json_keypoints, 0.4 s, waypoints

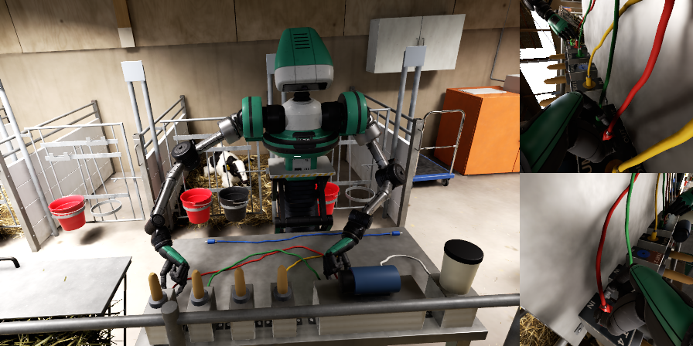R 533 -481 51, 77 -17 -62, -1 96 -28, 11, tips 18 29 124, 16 65 125, 7 46 63, -10 43 56, -22 42 51. L 528 48 51, 77 1 -64, -1 100 1, 13, tips 17 -27 124, 15 -66 125, 7 -45 65, -10 -42 58, -22 -41 52. Base. Camera 1268 -178 771, -91 -1 -41, 2 100 -5
{"right": {"points": [440.8, -460.6, 124.8, 533.3, -496.1, 55.4, 533.0, -465.9, 46.6], "thumb": [17.8, 29.0, 123.7], "index": [15.9, 65.3, 125.2], "middle": [6.8, 45.6, 63.2], "ring": [-9.7, 43.0, 56.0], "little": [-22.1, 41.9, 51.1]}, "left": {"points": [435.9, 46.4, 127.9, 528.1, 64.7, 51.5, 528.4, 31.4, 51.1], "thumb": [17.3, -26.7, 124.4], "index": [15.3, -65.6, 125.2], "middle": [6.8, -44.5, 65.1], "ring": [-9.9, -41.7, 57.6], "little": [-21.8, -40.6, 51.9]}, "base": [0.0, 0.0, 0.000]}

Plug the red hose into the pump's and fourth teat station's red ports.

{"right": {"points": [442.5, -460.8, 123.9, 534.8, -496.7, 54.3, 534.4, -465.5, 45.3], "thumb": [15.8, 28.1, 124.1], "index": [15.8, 66.0, 125.8], "middle": [5.9, 43.7, 73.4], "ring": [-9.6, 39.2, 64.2], "little": [-21.7, 39.3, 58.5]}, "left": {"points": [437.8, 46.0, 127.4, 529.8, 64.4, 50.6, 530.0, 30.8, 50.2], "thumb": [16.1, -26.9, 125.0], "index": [14.9, -67.0, 125.1], "middle": [6.6, -43.6, 73.1], "ring": [-9.9, -41.5, 64.4], "little": [-20.9, -39.1, 58.5]}, "base": [-0.1, 0.0, 0.000]}
